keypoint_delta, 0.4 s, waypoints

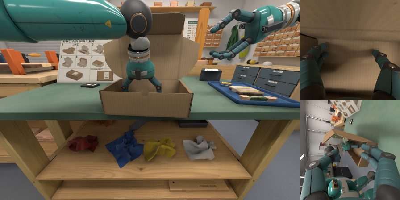R 213 -40 371, -93 34 16, 37 89 25, 55, tips 0 -37 146, 12 35 147, -12 35 146. L -30 141 372, 0 91 41, 100 3 -9, 113, tips 0 66 146, 12 -65 147, -12 -65 147. Base. Head 0 24. Camera 1012, 0 40 91, 100 0 0

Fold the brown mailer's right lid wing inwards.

R497542523521592489562539546t500500500i500500500m500501500 L497514501488500499517502498t500493501i500501500m500515503 B500500500 E500499
